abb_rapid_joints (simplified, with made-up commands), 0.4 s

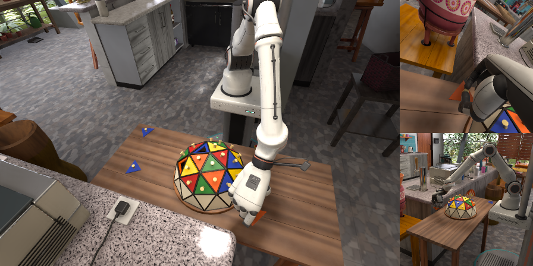R joints -24 34 105 -70 25 91, 675 221 96, 0 8 -100, 96 -27 -3, 0, tips 24 50 154, 26 79 157, 9 62 93, -14 58 83, -30 58 75. Torso joints 541. Base. Camera 1008 186 789, -65 -29 -70, -36 93 -4
MoveAbsJ [-24.1,33.8,105.3,-69.7,24.8,91.3], v10, fine, tool0;
g_MoveTo 0.0;
Set_thumb [24.2,49.7,154.4];
Set_index [26.2,79.4,156.7];
Set_middle [9.3,62.0,93.3];
Set_ring [-13.7,58.2,83.3];
Set_little [-30.4,58.0,75.3];
Set_torso [541.4];
Set_base [0.0,0.0,0.0];

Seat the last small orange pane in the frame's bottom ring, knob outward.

MoveAbsJ [-21.0,29.0,103.4,-48.7,36.0,77.0], v300, fine, tool0;
g_MoveTo 0.5;
Set_thumb [24.3,53.1,153.3];
Set_index [26.0,76.3,155.6];
Set_middle [9.3,62.8,92.1];
Set_ring [-14.2,60.6,81.3];
Set_little [-30.2,58.4,74.0];
Set_base [-0.1,0.0,0.0];
